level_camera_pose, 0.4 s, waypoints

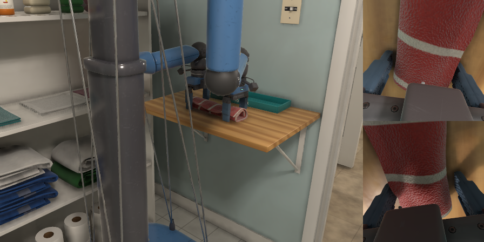R 209 433 1230, 0 100 -1, 71 1 70, 94. L 73 434 1370, 0 100 0, -71 0 -70, 94. Base. Camera 447, 0 35 94, 100 -1 0
R552608557500600499571501570094 L518608592500600500429500430094 B500500500

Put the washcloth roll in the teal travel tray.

R552608557500600500571500570090 L518609593500600500429500430090
